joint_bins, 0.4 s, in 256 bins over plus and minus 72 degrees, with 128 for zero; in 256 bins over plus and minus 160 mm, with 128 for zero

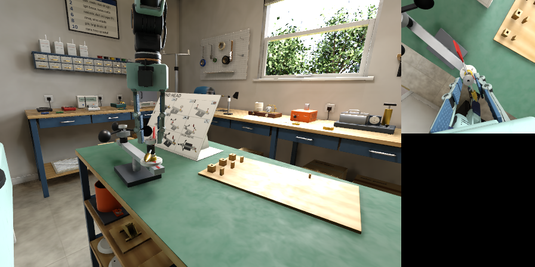R joints 25 37 70 120 -44 55 -162, 377 203 166, -1 0 -100, 78 -63 -1, 38. Torso joints 456. Base. Camera 122 -257 294, 68 70 -23, 72 -69 2

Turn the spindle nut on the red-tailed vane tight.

128 128 128 128 128 128 128 31 128 128 128 128
